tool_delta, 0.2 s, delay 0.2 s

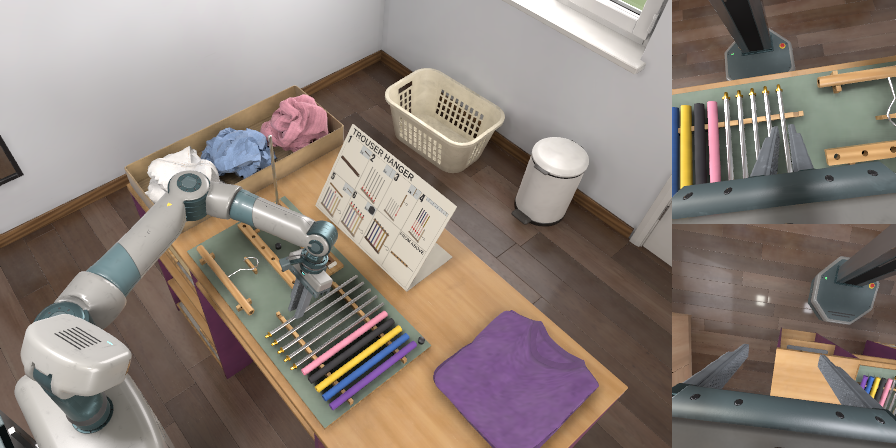R 119 1130 153, 0 100 0, -62 0 79, 128. L -106 1381 818, -27 94 -21, -62 0 78, 18. Base. Camera 1442, 0 78 63, 100 0 0

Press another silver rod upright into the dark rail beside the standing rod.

R500500500500500500500 L490501527 B500500500
